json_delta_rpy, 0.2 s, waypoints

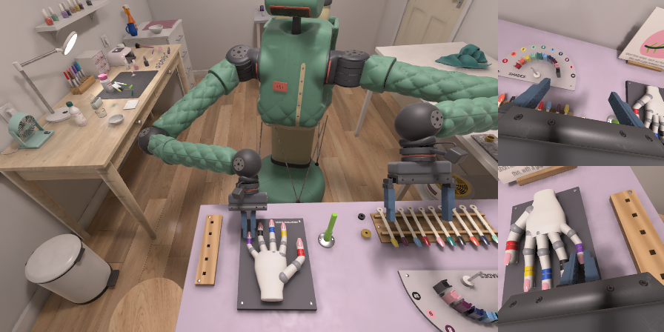R 820 -8 32, 65 16 -74, 24 -97 -1, 12. L 773 385 193, 68 16 -72, 24 -97 1, 110. Base. Camera 1156 131 675, -67 -24 -71, -27 96 -7

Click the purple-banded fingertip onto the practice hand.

{"right": {"position": {"x": -1.3, "y": -1.4, "z": 7.4}, "rotation": {"roll": 0.0, "pitch": -0.5, "yaw": 0.0}, "grip": 0.25}, "left": {"position": {"x": -6.4, "y": -29.5, "z": 1.2}, "rotation": {"roll": -0.1, "pitch": 0.8, "yaw": 0.0}, "grip": 0.64}, "base": {"forward": 0.1, "left": 0.0, "turn_left": 0.0}}
